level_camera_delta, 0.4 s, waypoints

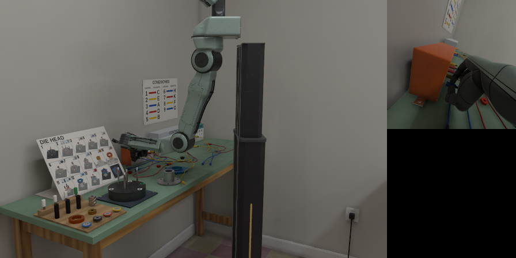R -332 544 2046, -10 88 46, 53 -35 77, 0, tips 22 42 128, 25 67 131, 8 54 76, -14 52 67. Base. Camera 586, 0 18 98, 100 0 0

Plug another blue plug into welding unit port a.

R484498508500500501500t505526484i506476483m500500500r500500501 B500500500
